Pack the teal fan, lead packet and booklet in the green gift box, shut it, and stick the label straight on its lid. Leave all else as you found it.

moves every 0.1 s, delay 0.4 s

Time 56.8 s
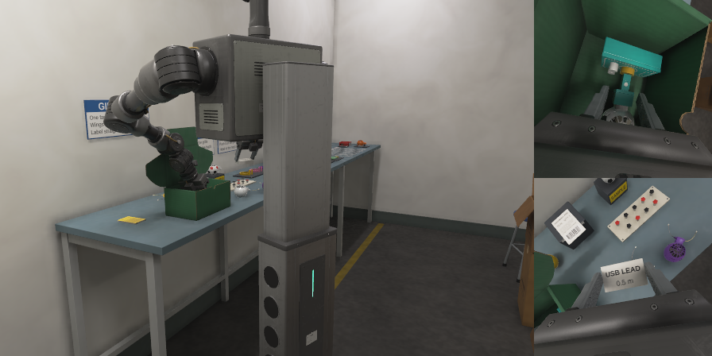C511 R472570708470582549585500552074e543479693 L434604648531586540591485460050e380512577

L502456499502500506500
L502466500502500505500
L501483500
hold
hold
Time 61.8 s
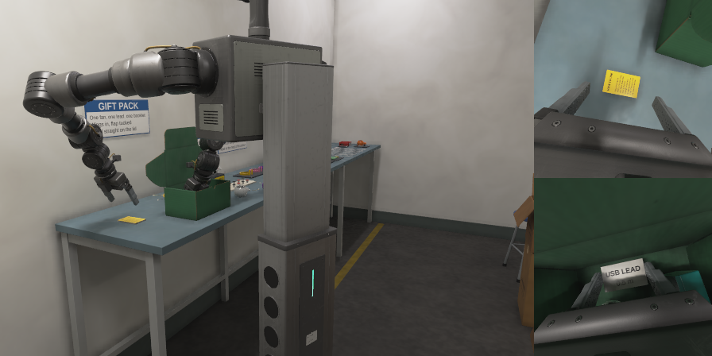C511 R417609651456587523546500589074e484509670 L366594607521586546591500458110e349497524

R500502500499499500509
hold
R500502500500500499500
hold
R500492499500500500500
R501477499
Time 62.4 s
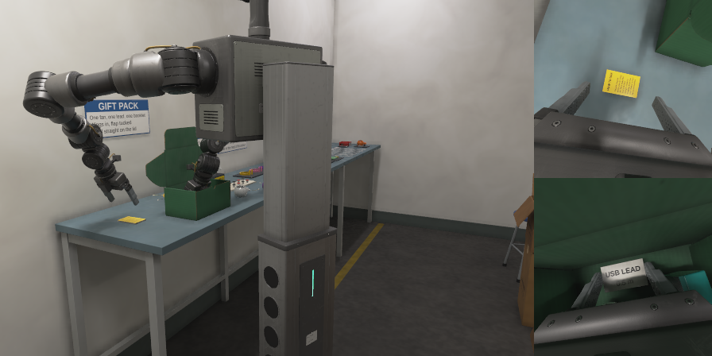C511 R416611651455586523546500589075e484510670 L366594607521586546591500458110e349497524

R502466500e500475508
R502463500e499473507
R502460498e499470507
R504455497e500467507
R506450497e500461506
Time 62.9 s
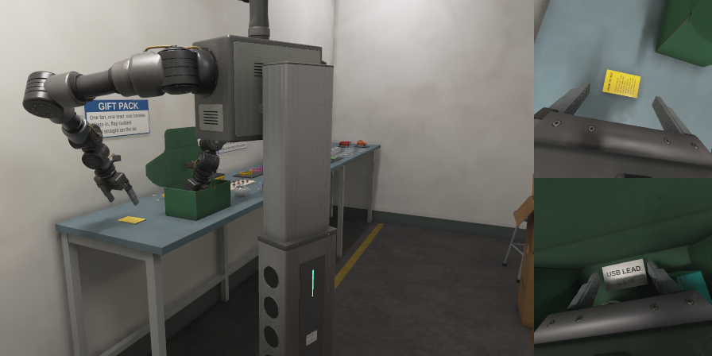C511 R416607651456587523546500589083e484508671 L366594607521586546591500458110e349497524

R508448497
R506459498
R503480499
hold
hold
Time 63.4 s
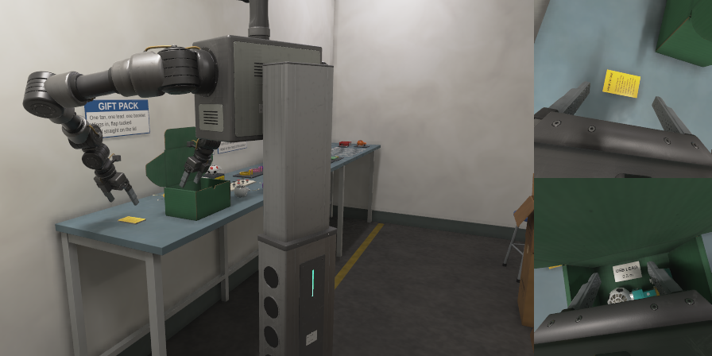C511 R418584650455587523546500589083e484491675 L366595607521586546591500458110e349497524

R500500500
hold
hold
hold
hold
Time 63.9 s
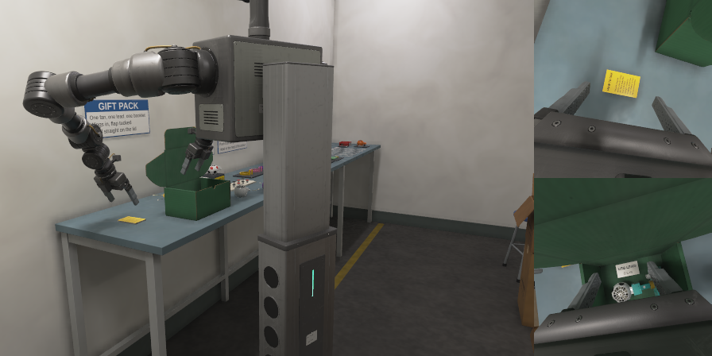C511 R420573649456587523546500589083e485482675 L366594607521586546591500458110e349497524

L503518507
L507534514500500501497
L508535515
L506528512
L505523509500500500497e507513517
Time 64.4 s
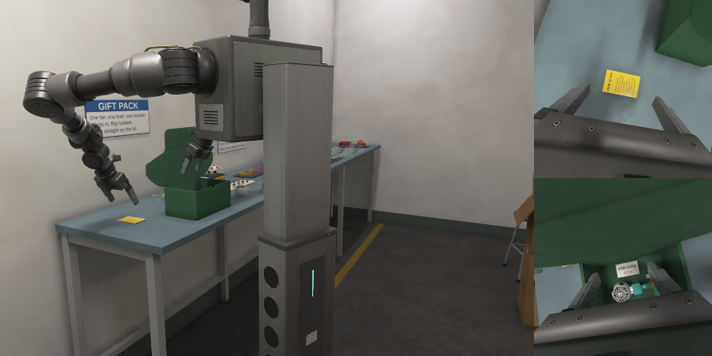C511 R420573649456587523546500589083e485482675 L366594607521586546591500458110e349497524

L504520507e507512515
L502511505500500500497
hold
L500500500500500500497
R500500500
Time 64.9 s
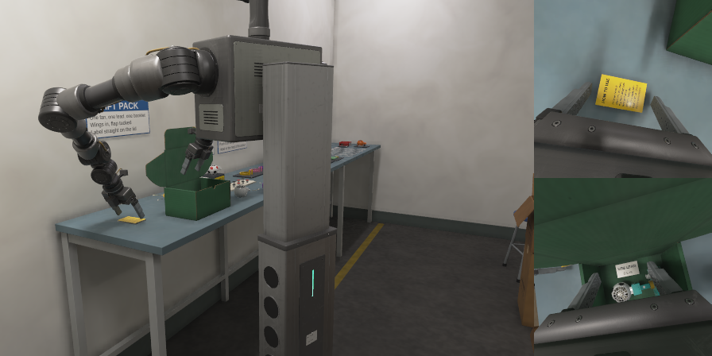C511 R420573649456587523546500589083e485482675 L369610613521587545591500458104e354508535

L500500500500500500497
hold
L500500500500500500497
hold
L500500500500500500497
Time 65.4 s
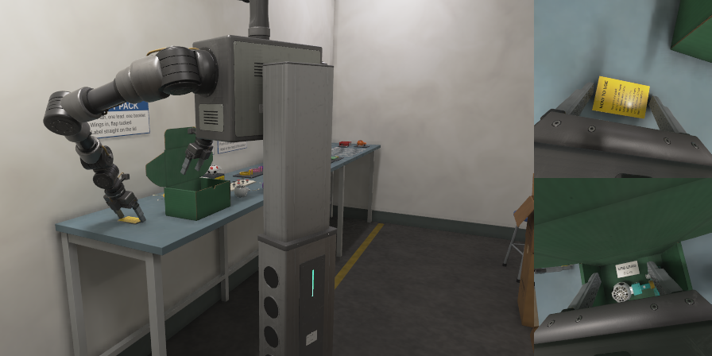C511 R420573649456587523546500589083e485482675 L370613615521587545591500458098e355510537

hold
L501500500500500500497
hold
hold
hold
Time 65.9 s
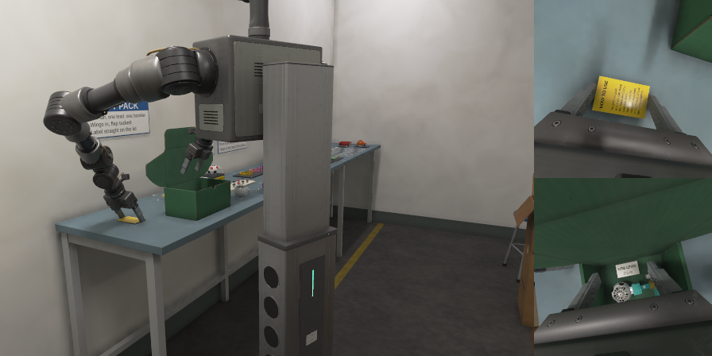C511 R420573649456587523546500589083e485482675 L370613615521587545591500458090e355510537

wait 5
R514499517501504501500 L500486500
R528498533501509501500 L500472499
R536498541501511501500 L502464498499498501500
R536498541501511502500 L507464496498495500500
R535498541501510502500e538494519 L511465490497490499500
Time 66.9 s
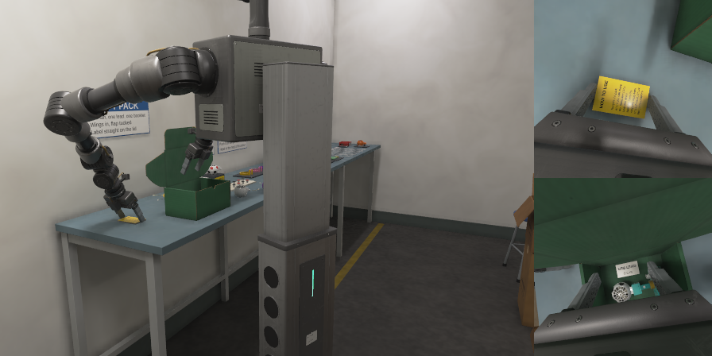C511 R420573649456587523546500589083e485482675 L370613615521587545591500458089e355510537

R534498540501510501500e538493516 L515468485495485498500
R534498540501511501500 L518471483494483497500
R534498539501511501500 L521474486495482497500
R535498540502510501500 L523478489496482497500
R535499541502510501500 L525481491496482497500
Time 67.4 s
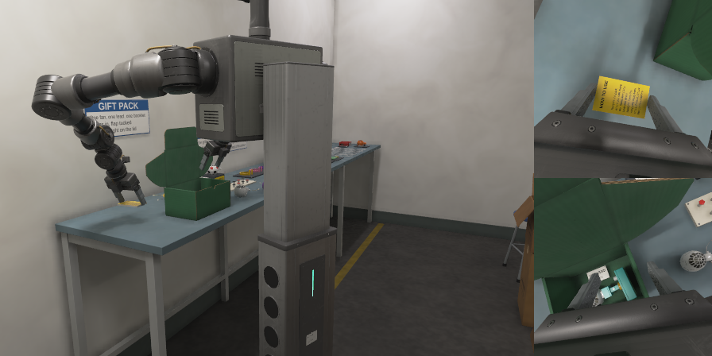C511 R439572671459585533562500578083e503481685 L373595611517588544595498468089e351499531

R535499541501511501500 L525484494496481497500
R534498540501511501500e540497505 L526487497497481497500e503490523
R534498539501510501500e537496504 L526490501498482498500
R532498537501510501500 L527492503499482498500
R521499524 L528495507499481499500
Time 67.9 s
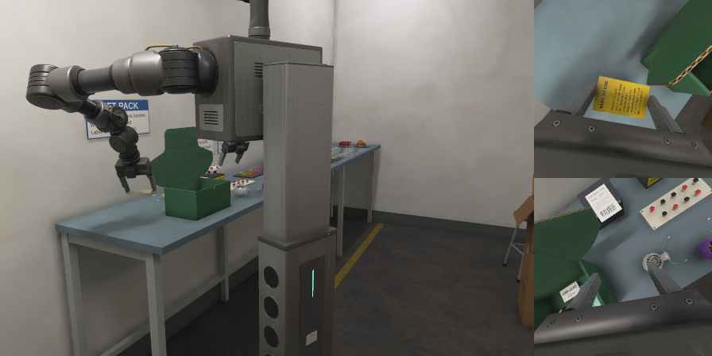C511 R458572692464583542576500565083e525480692 L385582605507591541600492502089e349492528

R507500508501502500500 L527497511500480500500
R500500501 L525498516500481500500
L524499520500481501500
L524500524500481502500
L524500529501481503500e546491562
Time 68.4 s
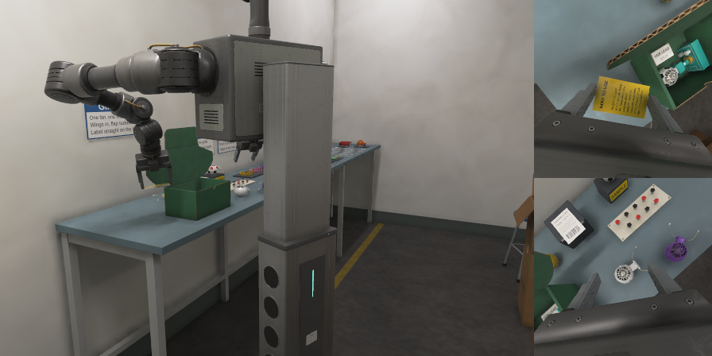C511 R472571709470582548585500552083e544480693 L399578606496592539593489535089e353489545

L522498533501481504500e554481561
L519498537500481505500e562476556
L515497541500481506500e563480547
L513496544500482506500e558493537
L510493548500483507500e555500529
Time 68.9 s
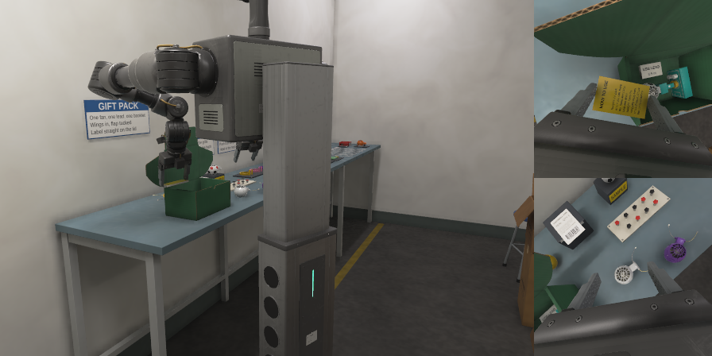C511 R472571709470582549585499552083e543480693 L412578619480591536576491565089e372486576

L508493547499485507500
L505495529500491504500
L502498510
hold
hold
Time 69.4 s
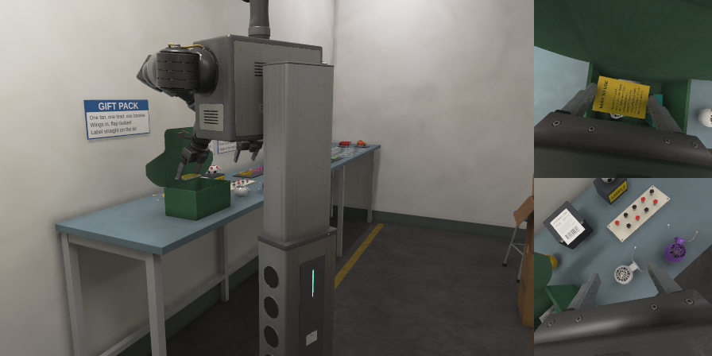C511 R472571708470582549585500552083e543480693 L419576642459587525550499586089e404479599

hold
hold
hold
hold
L497517500
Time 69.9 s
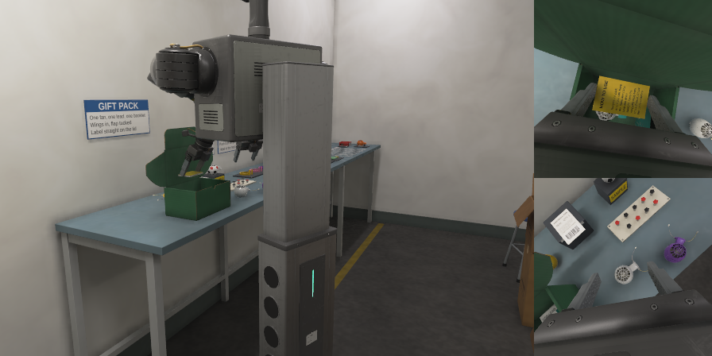C511 R472571708470582549585499552083e543480693 L420575647456587523546500589089e413480602

L494533501
L494541503
L495539504500501500500e504534499
L496538503e499539495
L497535502500501500500e497541492
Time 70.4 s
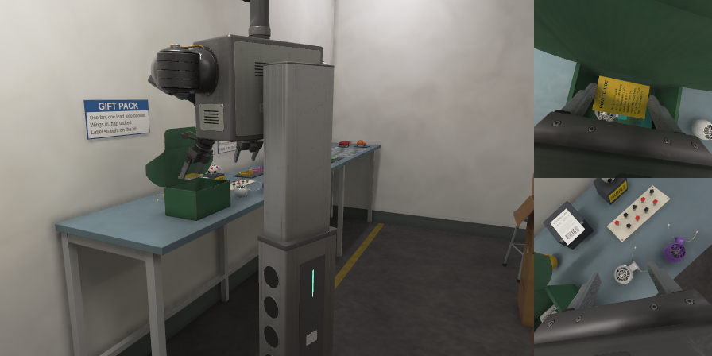C511 R472571708470582549585500552083e543480693 L420580647456587523546500589089e412482602

L497531500e499538492
L497527499e499530492
L499521500e500524493
L500516501e499520493
L500508500
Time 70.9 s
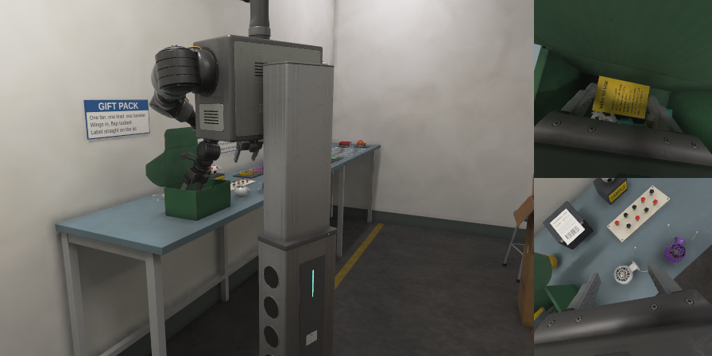C511 R472571709470582549585500552083e543480693 L417600649456587523547501588089e413501600

hold
L500500500
hold
hold
L500500499500500500509
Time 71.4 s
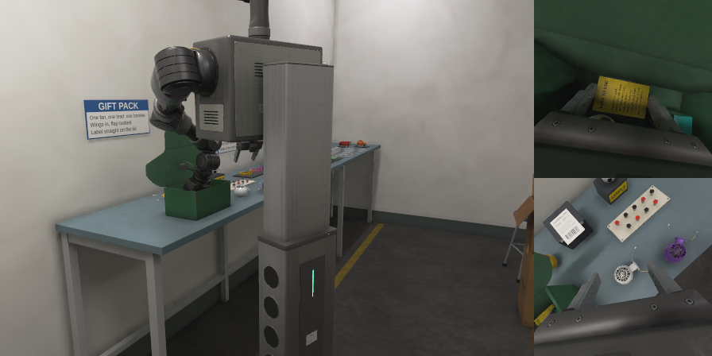C511 R472571709470582549585500552083e543480693 L417608649456587523547500588089e413513597

hold
L500499500
L500499500
L500498500
L500487499
L501475499
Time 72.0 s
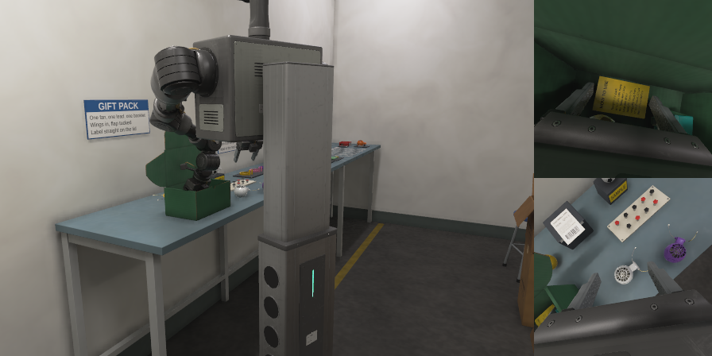C511 R472571709470582549585500552083e543480693 L417609649456587523547500588098e413513597

L502467499
L503465499
L505460499e499465508
L506456498e504449511
L506454497e508444510
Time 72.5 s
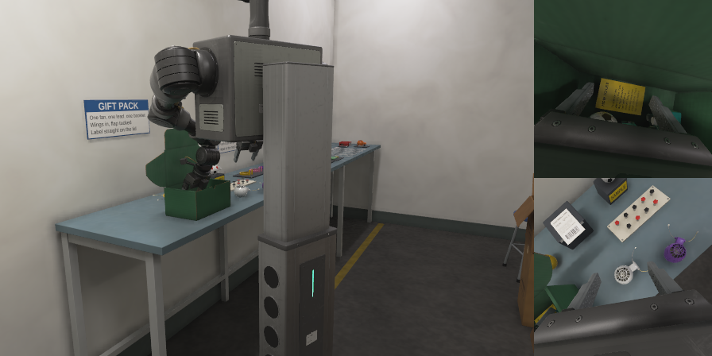C511 R472571709470582549585500552083e543480693 L417601649456587523547500588098e411510597

L506457496e509447507
L504473497e508465504
L501491498
hold
hold
